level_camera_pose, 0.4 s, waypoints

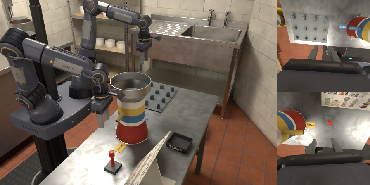R -153 604 809, 0 100 0, -29 0 -96, 50. L 29 523 1296, 0 100 0, -46 0 -89, 40. Base. Camera 839, 0 50 87, 100 1 0
R462651452500600500471500404050 L507631574500600500454500411040 B500500500

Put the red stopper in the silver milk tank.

R469679440501600500454500411050
